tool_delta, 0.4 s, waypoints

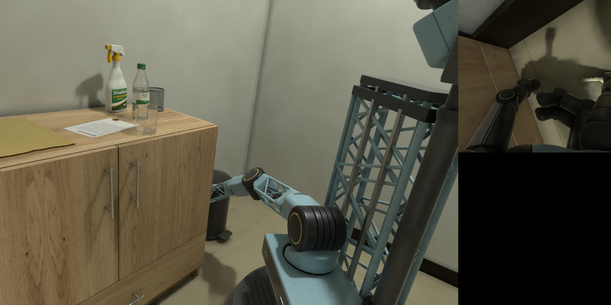R -233 1108 1526, -45 89 7, 83 39 41, 0, tips 0 0 176, 30 125 156, 0 14 133, -30 14 133. Camera 1150, 4 34 94, 99 -12 0

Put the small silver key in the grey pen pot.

R478504489504492511500t500499500i500494505m500500499r500500501
